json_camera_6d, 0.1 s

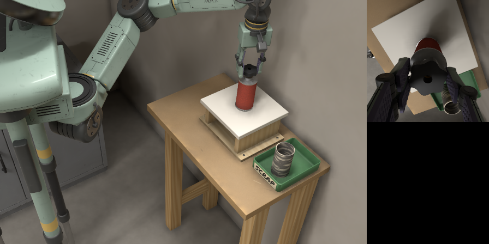R 196 -160 1396, -2 71 70, 99 -8 12, 45. Base. Camera 1897, 2 -71 -70
{"arm": {"position": [0.196, -0.160, 1.396], "rotation": [-0.142, -0.694, 0.706, 0.990, -0.084, 0.117], "gripper": 0.045}, "base": [0.000, 0.000, 0.000]}

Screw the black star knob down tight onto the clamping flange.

{"arm": {"position": [0.195, -0.159, 1.397], "rotation": [0.347, -0.651, 0.675, 0.938, 0.258, -0.234], "gripper": 0.037}, "base": [0.000, 0.000, 0.000]}
